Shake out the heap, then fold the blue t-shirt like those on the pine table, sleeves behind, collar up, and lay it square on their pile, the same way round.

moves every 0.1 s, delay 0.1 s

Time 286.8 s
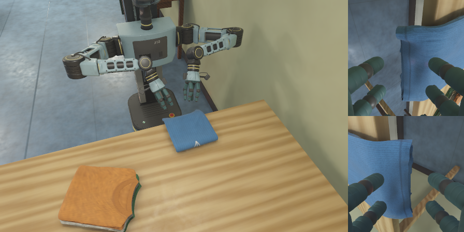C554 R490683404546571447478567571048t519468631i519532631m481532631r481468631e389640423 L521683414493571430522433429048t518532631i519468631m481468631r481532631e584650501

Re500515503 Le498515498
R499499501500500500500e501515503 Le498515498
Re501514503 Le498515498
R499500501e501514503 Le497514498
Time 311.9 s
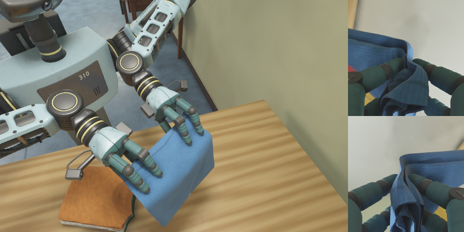C554 R486592279578525443481597517002t518489628i519507628m481510628r481490629e378573269 L507592303565526428520404483003t518512628i519493627m481490629r481509628e502559410

R478505500507496510500t500521489 L474506504508496510500
R477506501507495510500 L473506504508495510500
R477506501508495511500 L473506504508495511500
R477507500508496511500 L472507504509495512500r500468478
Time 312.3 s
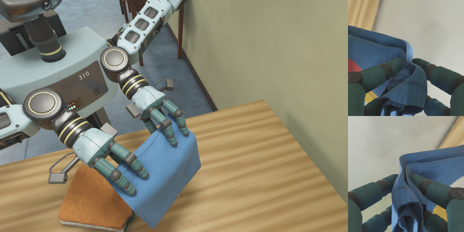C554 R478595279577538450469592523002t518489628i519508628m481510628r481490628e370574268 L499595304564540435532408476003t518511628i519492628m481490629r481509628e498555406

R476506500508496512500e478503500 L471507504509495512500
R476507500508495513500e478503500 L470508504508495512500m500533477
R475507501508495513500r500532478 L469508504508495513500
R474507501508495513500 L469508505508495514500i500530479
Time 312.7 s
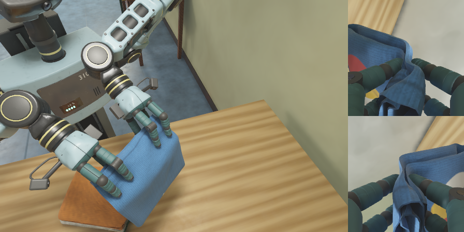C554 R470598279574553458456585530002t518489628i519508628m481510629r481491628e362576267 L489598306562555443546417469003t518511628i519492628m481490629r481509628e494553401

R474508501507495513500i500469478m500467477 L469508505509495514500
R475508501507494514500r500532478 L469509505508495514500
R475508501507494514500 L469508504508494514500e490499483
R474508501507495515500 L468509504508494515500e490499484
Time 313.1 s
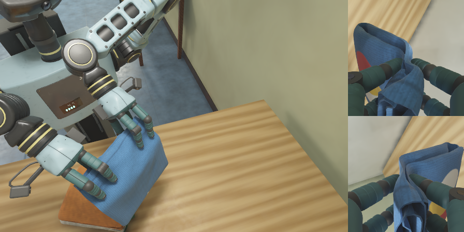C554 R462601279567567468442574533002t518490628i519508628m481510629r481491628e356578267 L478601307555569453560428465003t518511628i519492628m481490629r481509628e491552395

R474508502507495515500 L468509505508494515500
R474508502507495515500 L467509505507495516500
R474508502507494515500 L468509505507495516500t500480489i500531478
R474508502506494516500 L468509505507494516500
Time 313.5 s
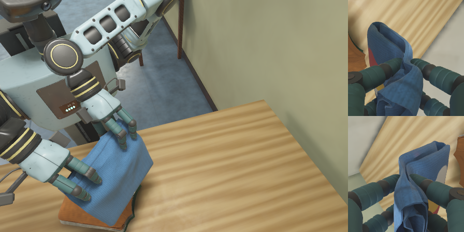C554 R452604279556580478428560535002t518490628i519508628m481511629r481491628e352580267 L467605308545581463574443464003t518510628i519491628m481490629r481508628e488552389

R474509502506494516500 L469509504507494516500
R474509502505495516500m500466476 L468509504506494516500
R475509502505495516500t500520489 L468509505506495516500
R475508502505495516500 L469510505505495516500
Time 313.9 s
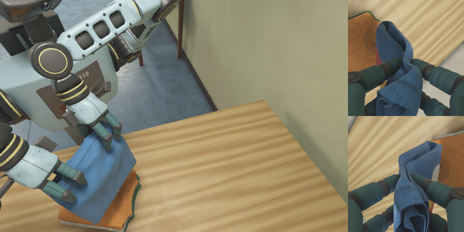C554 R443608280542590488417544534002t518490628i519508628m481511629r481491628e350582267 L456608309531591473585461466003t518510628i519491628m481490629r481508628e487554384

R475508503504494516500 L469510505505495516500
R476508503504495515500 L470510505505495516500
R476509503504495515500i500468477 L470509505505495516500
R476509502504495515500 L470509505504495516500
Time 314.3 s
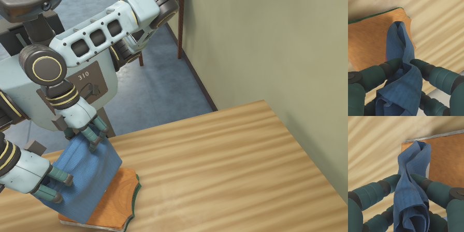C554 R434611280526596495408526530002t518491628i519509629m481511629r481492628e350583267 L445612311515597480593479469003t518510627i519491629m481490629r481508628e486556379

R476509503503495516500m500465476e501498500 L470509504504495516500
R477509503503495515500 L471509504503495516500
R478508503502495515500 L472509504503495515500
R479508503502495514500 L473509505503495515500
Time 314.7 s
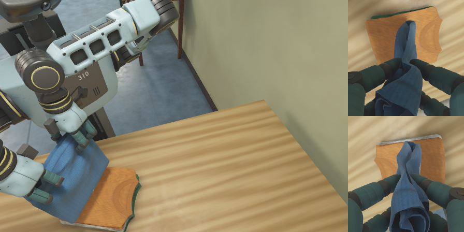C554 R426614281509600500404509525002t518491628i519509629m481511630r481492628e350583266 L434615312498599485597498475003t518510627i519491629m481490629r481508628e487559376

R479508503502495514500 L473509505503496514500
R480508503502495513500 L474509505502496513500
R480508503501495511500 L475508504501496511500
R481507503500496507500 L476508504500495508500
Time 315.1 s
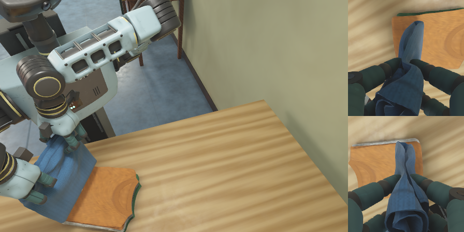C554 R418617281493600503402492520002t518491628i519509629m481511630r481492628e350584266 L424619313483598488597514480003t518510627i519491629m481490629r481508628e488562373

R481507504499496504500 L476507504500496504500
R481506504499496502500 L476507505500496502500
R482506503499496501500 L477506504500496501500
R484505503499496500500 L480506504500496500500
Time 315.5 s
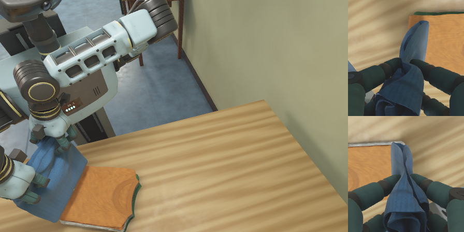C554 R411620282486599502402486515002t518491628i519509629m481511630r481492628e347586266 L416621313478597487597520485003t518510627i519491629m481490629r481508628e486562371

R485505503500496500500 L482505504499496500500
R486504503500496500500 L483505504499497500500
R488504503 L485505504499497501500
R492502503 L489503502
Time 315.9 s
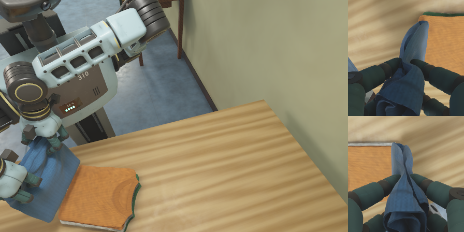C554 R406622282487599501401487511002t518491628i519509629m481511630r481492628e342589267 L409624314479597486597520489003t518510627i519491629m481490629r481508628e481560369

R496501502 L495501502
hold
hold
hold
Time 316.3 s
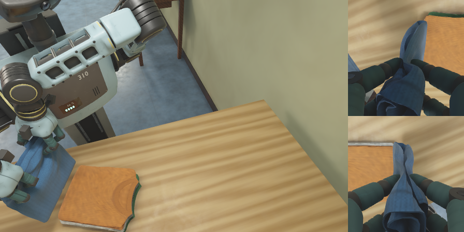C554 R404623282487599501401487510002t518491628i519509629m481511630r481492628e340590268 L406624314478596485597521491003t518510627i519491629m481490629r481508628e479560368

hold
hold
hold
R501499503 L501500502
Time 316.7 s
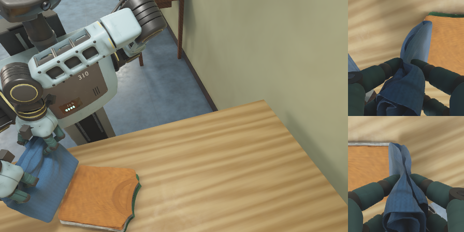C554 R404623282486599501401486510002t518491628i519509629m481511630r481492628e340591268 L406624314478596485597521491003t518510627i519491629m481490629r481508628e479560368

hold
hold
R500499502 L500499502
L500499502
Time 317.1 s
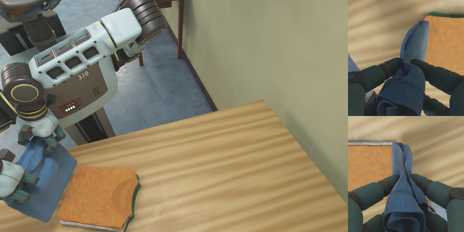C554 R404623283486599501401486510002t518491628i519509629m481511630r481492628e340590268 L407625315478596485597521491003t518510627i519491629m481490629r481508628e479560368

hold
hold
hold
hold
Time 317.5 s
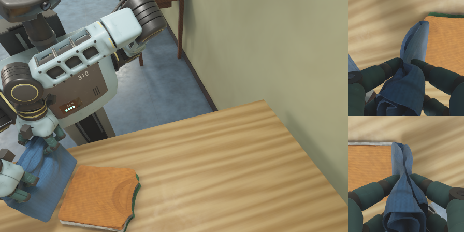C554 R404623283486599501401486510002t518491628i519509629m481511630r481492628e340590268 L407624315478596485597521491003t518510627i519491629m481490629r481508628e479560368

hold
hold
hold
hold
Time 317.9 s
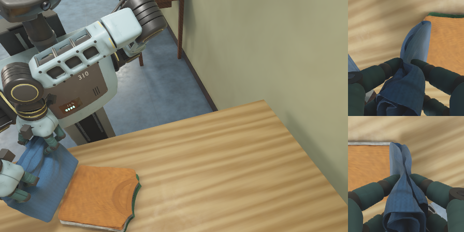C554 R404623283486599501401486510002t518491628i519509629m481511630r481492628e340590268 L407624315478596485597521491003t518510627i519491629m481490629r481508628e479560368

hold
hold
hold
hold
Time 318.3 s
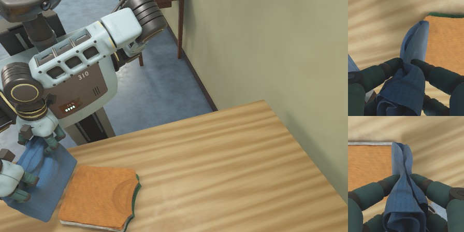C554 R404623283486599501401486510002t518491628i519509629m481511630r481492628e340590268 L407624315478596485597521491003t518510627i519491629m481490629r481508628e479560368

hold
hold
hold
hold
